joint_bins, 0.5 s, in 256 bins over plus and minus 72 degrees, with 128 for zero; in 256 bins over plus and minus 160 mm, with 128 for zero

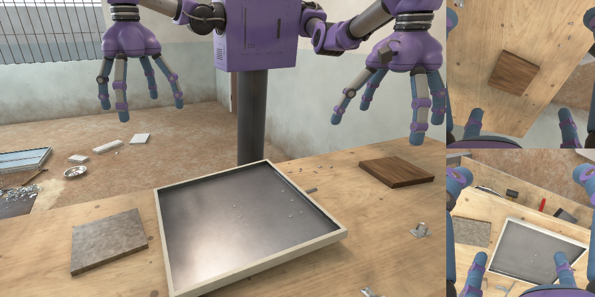R joints -5 110 106 -100 96 99, 472 -537 217, 0 0 -100, 40 92 0, 171, tips 0 -93 184, 98 0 182, 0 98 182, -98 0 182. L joints 71 -23 39 50 -145 143, 737 -13 184, 0 0 -100, -40 -92 0, 195, tips 0 110 179, 110 0 179, 0 -110 179, -110 0 179. Camera 1119 -536 374, -85 28 -44, 33 94 -3

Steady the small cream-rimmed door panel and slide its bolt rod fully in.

128 128 128 128 128 128 132 128 157 129 114 128 131 128 114 131 142 128 131 128 128 128 128 128 128 255 128 128 128 128 128 128 128 128 128 128 128 128
